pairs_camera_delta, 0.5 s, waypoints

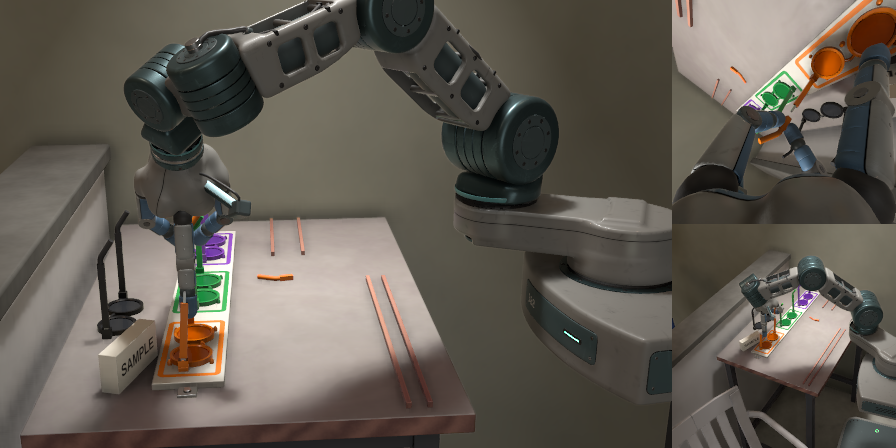R -189 14 1126, -5 61 79, -99 5 -10, 4, tips 0 -11 157, 117 0 145, 0 12 157, -109 0 150. Base. Camera 494, 0 -95 -31

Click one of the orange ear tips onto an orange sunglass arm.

position x=+0 y=+2 z=+1 rotation rx=+0.5 ry=+0.3 rz=+0.1 grip=-4 thumb thumb_x=+0 thumb_y=+3 thumb_z=-2 index index_x=+0 index_y=+0 index_z=+0 middle middle_x=+0 middle_y=-5 middle_z=-3 ring ring_x=+0 ring_y=+0 ring_z=+0 | base forward=+0 left=+0 turn_left=+0.0
